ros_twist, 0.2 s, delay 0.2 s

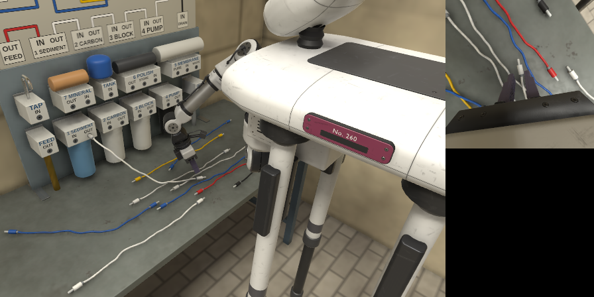R 617 -96 59, -23 -28 -93, -89 45 8, 20. Base. Camera -154 637 855, 54 -63 -55, -74 -67 3

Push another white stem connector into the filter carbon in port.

twist: {linear: {x: 0.035, y: 0.058, z: -0.068}, angular: {x: 0.19, y: -0.22, z: -0.03}}
gripper: {position: 0.020}
cmd_vel: {linear: {x: 0.000, y: 0.000}, angular: {z: 0.00}}
